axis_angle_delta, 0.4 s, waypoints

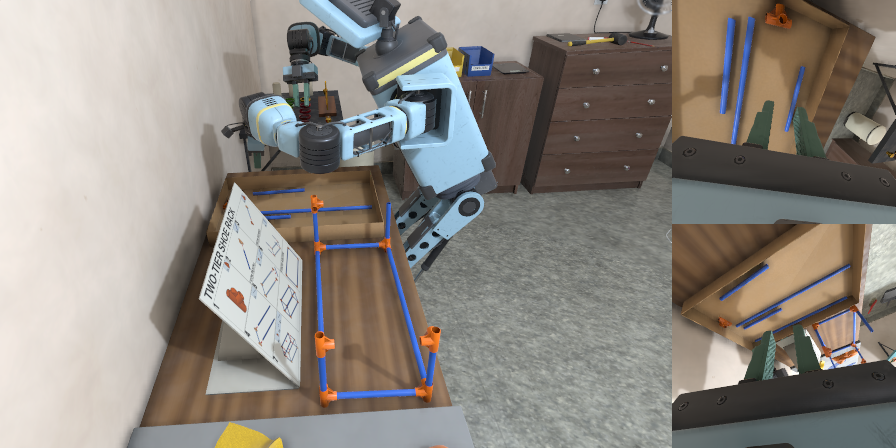R 396 -59 304, 0 51 -86, -97 22 12, 23. L 539 137 188, 12 -32 -94, 5 -94 33, 26. Base. Camera 313 1398 770, -1 -83 -55, -100 3 -3

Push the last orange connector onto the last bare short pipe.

right position: 0.4 -3.9 2.5; rotation: 0.43 0.54 -0.72 30.0
left position: 7.5 -1.3 -6.1; rotation: 0.93 -0.25 0.26 14.0
base: 0.0 0.0 0.0
